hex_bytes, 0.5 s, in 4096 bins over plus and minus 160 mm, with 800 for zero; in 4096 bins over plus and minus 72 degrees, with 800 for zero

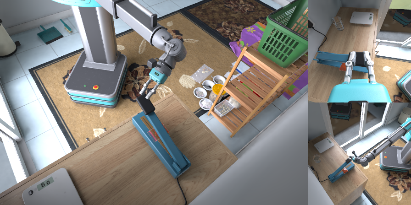R -2 581 431, -55 54 -64, -76 1 66, 18. Camera 834, 4 83 56, 100 -5 0

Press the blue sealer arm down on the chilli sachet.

7C98388338017C77F2FF6
